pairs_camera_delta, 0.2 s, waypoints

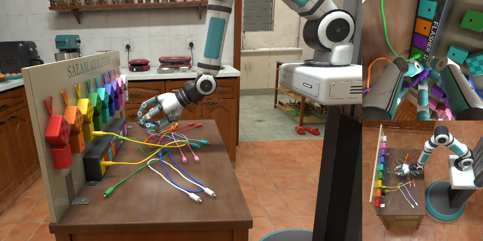R -130 8 963, -84 51 18, -40 -80 44, 7, tips 0 -9 144, 11 -6 145, 10 13 143, -5 8 145, -8 -2 142. Base. Camera 1184, -4 -96 -28

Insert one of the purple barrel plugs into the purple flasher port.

position x=-48 y=+67 z=+9 rotation rx=+3.3 ry=-4.7 rz=+5.6 grip=+24 thumb thumb_x=+0 thumb_y=+27 thumb_z=-23 index index_x=-39 index_y=+15 index_z=-40 middle middle_x=-22 middle_y=-30 middle_z=-33 ring ring_x=+25 ring_y=-35 ring_z=-44 little little_x=+35 little_y=+10 little_z=-35 | base forward=+0 left=+0 turn_left=+0.0
